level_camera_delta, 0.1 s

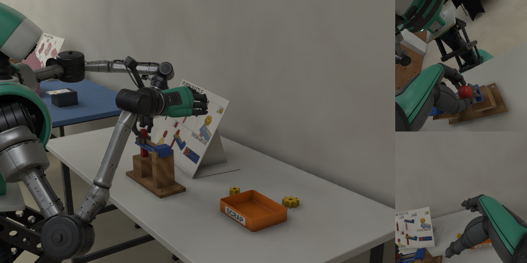R -57 353 1327, -1 51 86, 96 -24 15, 96, tips 15 -12 123, 21 106 124, 4 106 125, -13 107 122, -28 104 102. L -201 550 1732, 0 100 1, 73 -1 69, 29, tips 15 -24 125, 24 -69 125, 6 -67 125, -10 -40 66, -22 -39 59. Base. Camera 1484, -1 31 95, 100 2 0

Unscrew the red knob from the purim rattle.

R500500500 L499500501501506501495t500500499i500504500m500504500r500500500l500500500 B500500500
